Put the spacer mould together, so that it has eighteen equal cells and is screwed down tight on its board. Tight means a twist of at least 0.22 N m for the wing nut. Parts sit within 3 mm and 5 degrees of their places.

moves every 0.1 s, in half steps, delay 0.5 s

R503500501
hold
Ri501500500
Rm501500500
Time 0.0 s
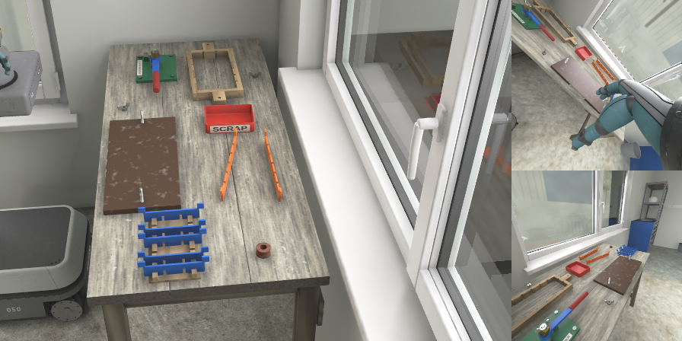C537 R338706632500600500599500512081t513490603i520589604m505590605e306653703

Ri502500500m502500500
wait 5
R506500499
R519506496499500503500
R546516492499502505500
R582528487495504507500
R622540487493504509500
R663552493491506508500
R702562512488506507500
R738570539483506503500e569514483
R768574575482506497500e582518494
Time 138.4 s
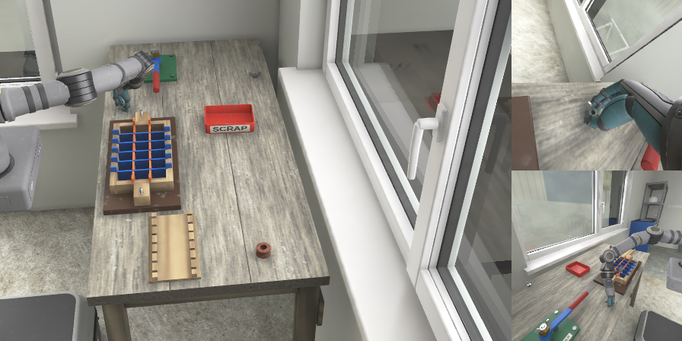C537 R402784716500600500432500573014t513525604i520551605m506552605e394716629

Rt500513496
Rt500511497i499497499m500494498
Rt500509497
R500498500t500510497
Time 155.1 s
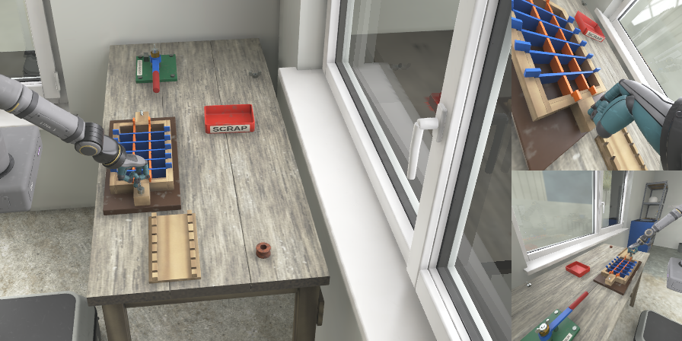C537 R432770601500600500583500556000t518537567i515539604m505537563e358671563

R443500480
R439502514i500498499
R457502542i500497499
R487502562i501495499
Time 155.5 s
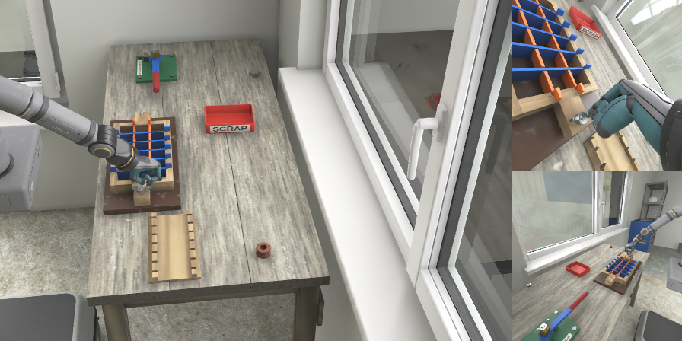C537 R438770595500600500583500556000t518537567i514541605m505537563e359675559

R518500561i501494498
R548500544i500498499
R560500509i500501500
R559500474i499504501
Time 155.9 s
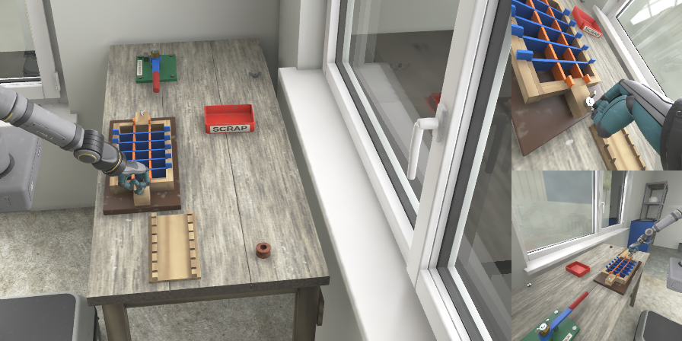C537 R429770593500600500583500556000t518537567i514543605m505537563e353672558

R539500455i499505502
R517500453
R499500462i499503501
R487500468i500501500
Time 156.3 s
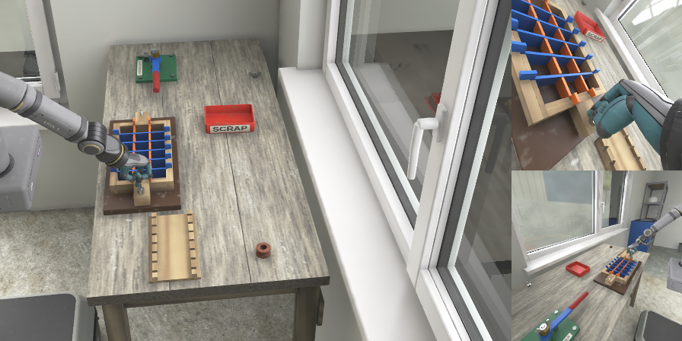C537 R434771601500600500583500556000t518537567i515536603m505537563e360671563

R475500475
R463500484i500499500
R457500492i501493498
R456500500
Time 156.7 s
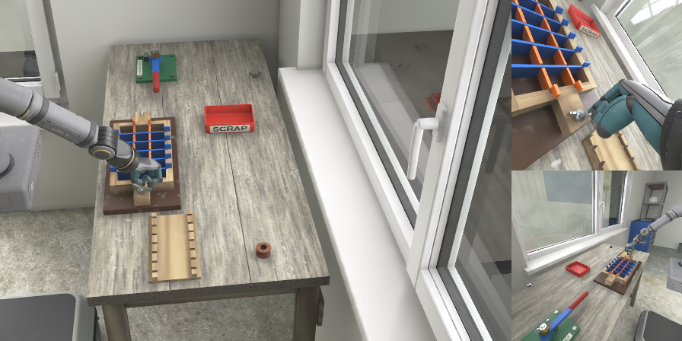C537 R438771594500600500583500556000t518537567i514542605m505537563e360675559

R462502506
R472502507501498502500
Ri502486496
Ri503483495
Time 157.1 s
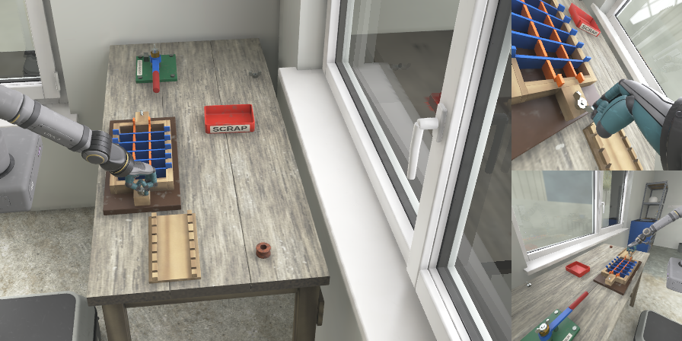C537 R434770591500600500583500556000t518537567i513549607m505537563e355674557

Ri503481495
Ri503479494
Ri504478493
R493504508i504477493
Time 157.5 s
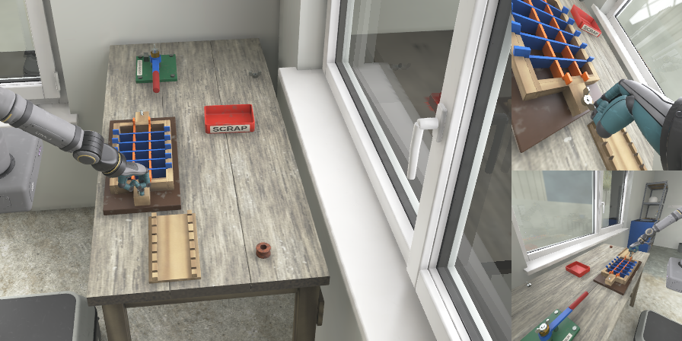C537 R431770590501600500583499555000t518537567i512553607m505537563e352673557

R507502508i504476492
R518502508i503476491
R523500503i503478491
R519490501i503481492
